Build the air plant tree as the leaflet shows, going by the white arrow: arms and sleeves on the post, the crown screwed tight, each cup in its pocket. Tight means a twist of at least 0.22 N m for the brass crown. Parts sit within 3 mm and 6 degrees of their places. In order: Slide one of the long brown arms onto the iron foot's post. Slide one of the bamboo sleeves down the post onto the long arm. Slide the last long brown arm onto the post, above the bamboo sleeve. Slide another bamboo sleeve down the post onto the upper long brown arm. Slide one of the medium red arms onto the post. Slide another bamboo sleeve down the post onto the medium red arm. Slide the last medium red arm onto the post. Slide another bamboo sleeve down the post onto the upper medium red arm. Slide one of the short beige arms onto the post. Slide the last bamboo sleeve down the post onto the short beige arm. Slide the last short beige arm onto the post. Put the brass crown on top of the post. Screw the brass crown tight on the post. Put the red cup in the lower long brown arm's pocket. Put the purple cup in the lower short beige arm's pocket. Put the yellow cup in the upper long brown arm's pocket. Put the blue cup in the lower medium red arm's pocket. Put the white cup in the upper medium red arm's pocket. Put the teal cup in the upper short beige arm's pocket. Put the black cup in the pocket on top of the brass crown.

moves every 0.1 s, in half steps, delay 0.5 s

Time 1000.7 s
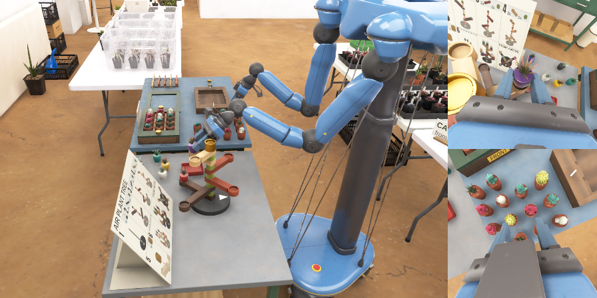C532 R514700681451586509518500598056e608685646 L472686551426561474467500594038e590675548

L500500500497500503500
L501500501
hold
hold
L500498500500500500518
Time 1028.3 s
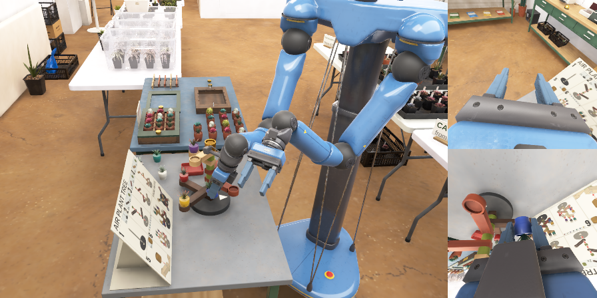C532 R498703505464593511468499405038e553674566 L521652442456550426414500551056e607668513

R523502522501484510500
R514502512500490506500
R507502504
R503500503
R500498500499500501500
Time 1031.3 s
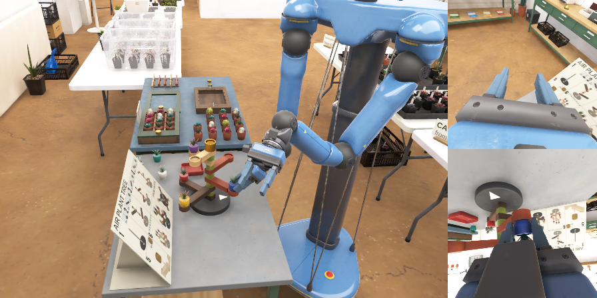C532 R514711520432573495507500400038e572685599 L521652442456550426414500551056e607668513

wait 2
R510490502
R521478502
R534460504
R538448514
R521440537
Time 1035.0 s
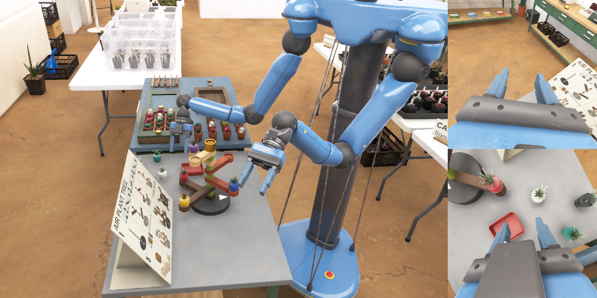C532 R451721594487584448403500524056e537677610 L521652442456550426414500551056e607668513

R492518483
R497508491
hold
hold
R500508492
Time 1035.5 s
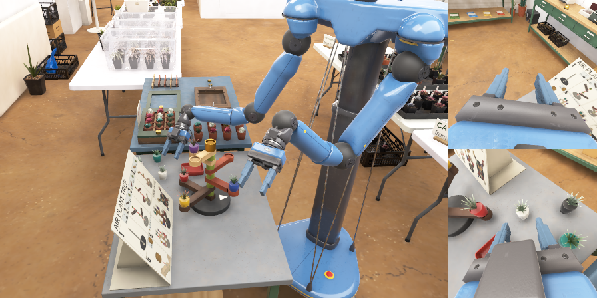C532 R441727591467563430410500543056e537677613 L521652442456550426414500551056e607668513

R495520483
R487536471
R483546464
R481542463
R484534466
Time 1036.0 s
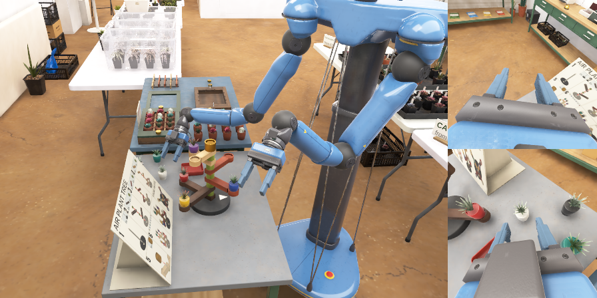C532 R440729589466563430410500543056e537677612 L521652442456550426414500551056e607668513

R488522476
R495514486
R497506494
hold
hold
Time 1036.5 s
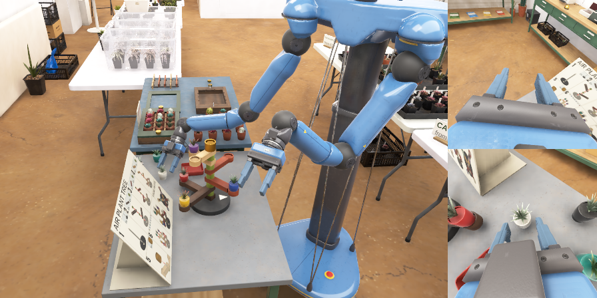C532 R436738581467563430410500543056e531675611 L521652442456550426414500551056e607668513

R500500500500500500476
hold
R500498500
hold
hold
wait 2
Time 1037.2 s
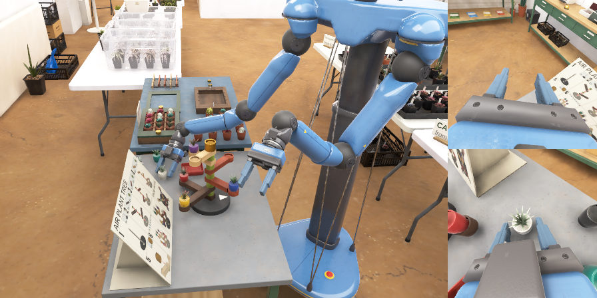C532 R435741578466563430410500543056e528673610 L521652442456550426414500551056e607668513

hold
R500490500500500500492
R500476500
R503454500500502500500
R504438499500504500500
R513436493500512500500
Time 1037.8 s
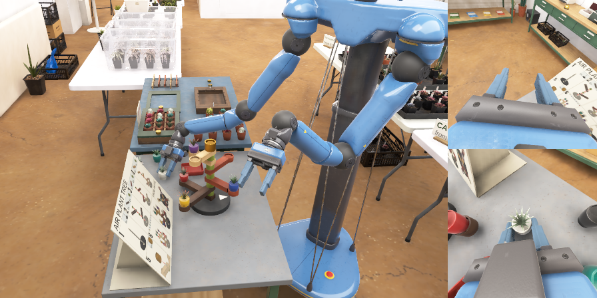C532 R435741578466563430410500543038e528673610 L521652442456550426414500551056e607668513

R523440489500522500500
R533446485500532500500
R539450483501538499500
R546454482501544499500
R554454482501548499500
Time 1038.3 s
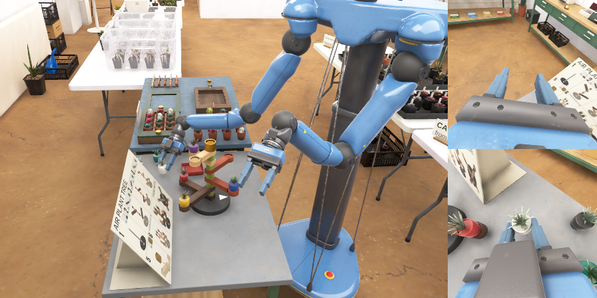C532 R436729578463564432412500548038e536677608 L521652442456550426414500551056e607668513

R563454482501546499500
R570454484500544497500
R577454485502540496500
R583456486502536496500
R587458487500534497500
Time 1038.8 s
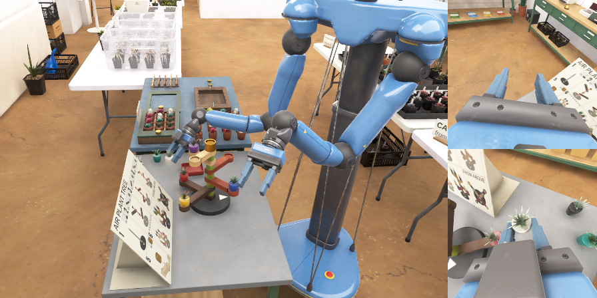C532 R446717574444566449433500574038e556683604 L521652442456550426414500551056e607668513

R592460487500532497500
R592464487500530494500
R588468486500528494500
R583476486500528494500
R578482484500528494500
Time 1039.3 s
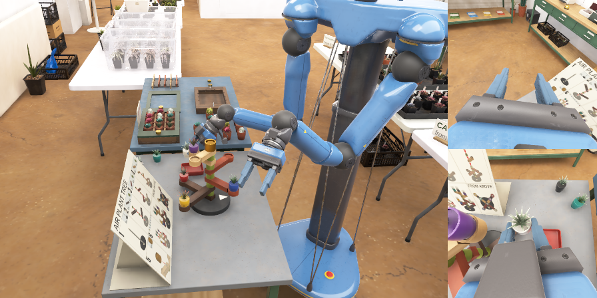C532 R467704570431568475466499594038e580685606 L521652442456550426414500551056e607668513

R573488481500528494500
R567496481500528494500
R556498481500524494500
R547500483500520494500
R533502488500514494500
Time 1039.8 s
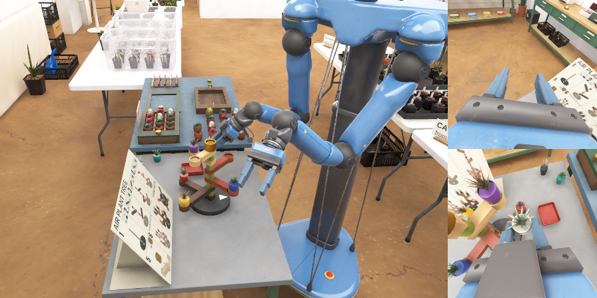C532 R494694566429570497496500600038e588682620 L521652442456550426414500551056e607668513

R520504492502508496500
R509502495
hold
hold
hold
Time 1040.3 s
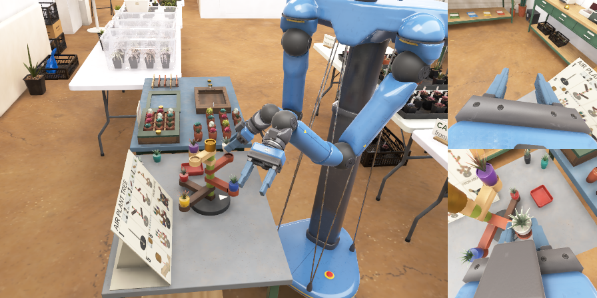C532 R508692562432573511516501599038e582683621 L521652442456550426414500551056e607668513

R500508500
R500516500
R499518501
R500514500
R500510500
R499506501
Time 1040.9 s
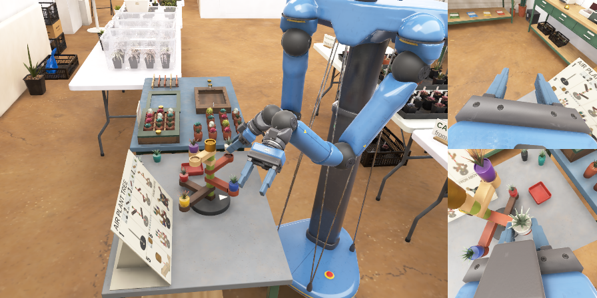C532 R509693561433573513518500598038e580683619 L521652442456550426414500551056e607668513

R496504501
R496504501
R500504500500500506500
R503504500501500513500
R504504499504500516500
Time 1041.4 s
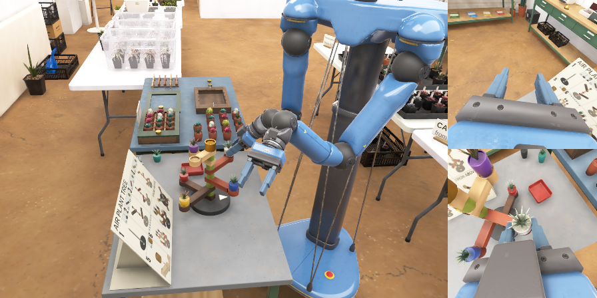C532 R509697561433573513518500598038e581683621 L521652442456550426414500551056e607668513

R504506499504500516500
R503504500502500511500
R503502500500500506500
hold
R503500500500500500500
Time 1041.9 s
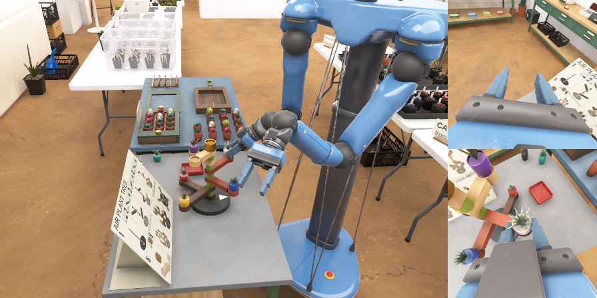C532 R508698562430570513518500598038e581683623 L521652442456550426414500551056e607668513

hold
hold
R503500500500500500518
hold
hold
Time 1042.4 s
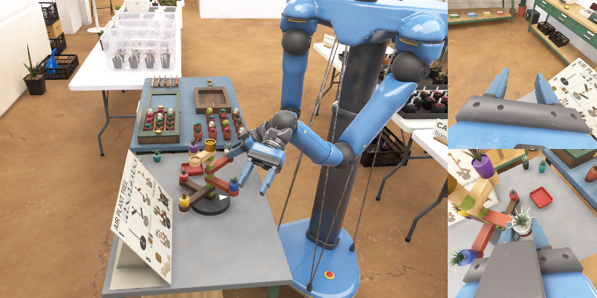C532 R509699561424563514518500598038e580682626 L521652442456550426414500551056e607668513

hold
hold
R500500500
hold
hold
hold
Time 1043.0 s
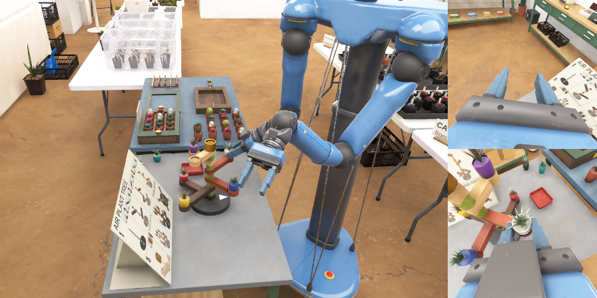C532 R509699561424563514518500598048e580682626 L521652442456550426414500551056e607668513

hold
R511490498
R523480495
R536466494
R538452494500502500500
R510434502501510504500
R474420513503518509500
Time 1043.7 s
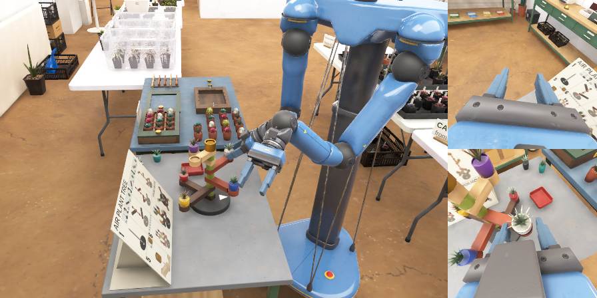C532 R509699561424563514519500598056e580682626 L521652442456550426414500551056e607668513

R441422522504520510500
R419434527505516511500
R408450531505508511500
R406466534504498510500
R407482535503490509500
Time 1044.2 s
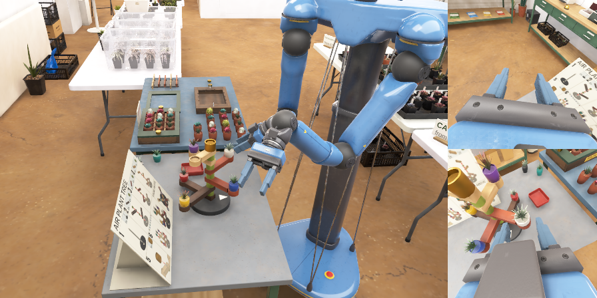C532 R515686561423561518523501597056e576684619 L521652442456550426414500551056e607668513

R410494535501482507500
R414504534501478507500
R420512534500476506500
R425524537500478503500
R429534542500480503500
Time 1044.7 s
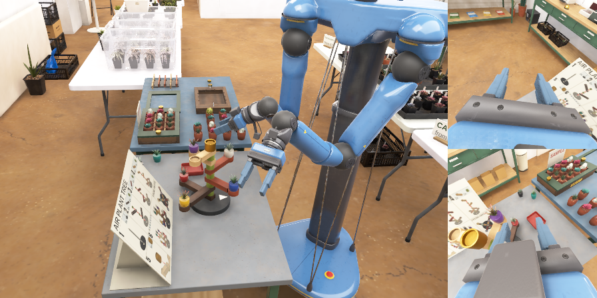C532 R492672569420554526530500595056e576685609 L521652442456550426414500551056e607668513

R433548546500480500500
R439558552500482497500
R446570559499486496500
R451580562500490494500
R458586564500492492500
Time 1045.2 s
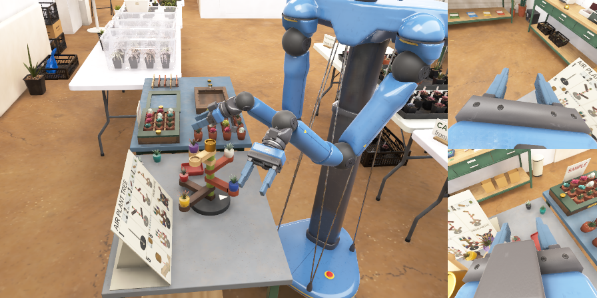C532 R469675579414551510511500599056e580685608 L521652442456550426414500551056e607668513

R463592565499494490500
R465596565499496490500
R466594563500496492500
R466590557500496492500
R464584550500496492500
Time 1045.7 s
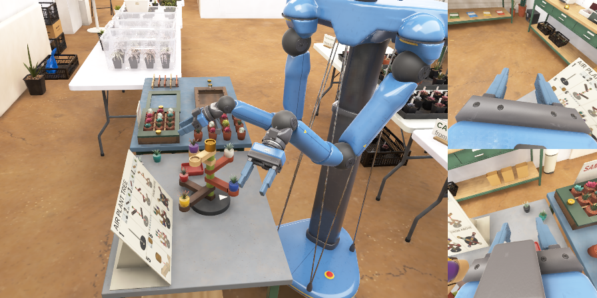C532 R454691592415553499498500600056e579685605 L521652442456550426414500551056e607668513

R466568531502498493500
R470550515
R477532505
R487518501
R494508500
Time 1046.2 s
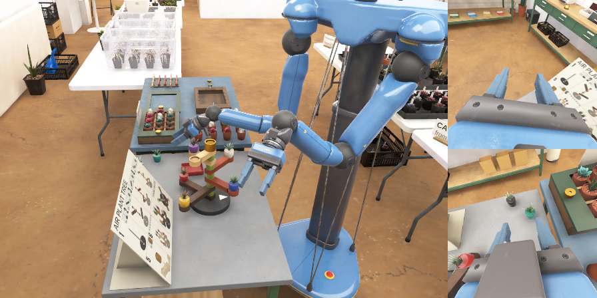C532 R443718611421561494493500600056e567685605 L521652442456550426414500551056e607668513

hold
hold
hold
R493508498499500499500
R483518497
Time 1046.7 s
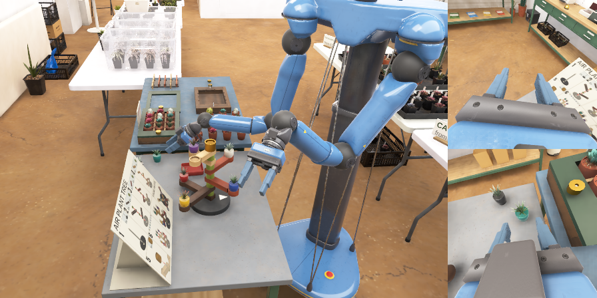C532 R436728614422563494492500600056e560684606 L521652442456550426414500551056e607668513

R470532498
R462544497
R459542497
R465534497
R475522499
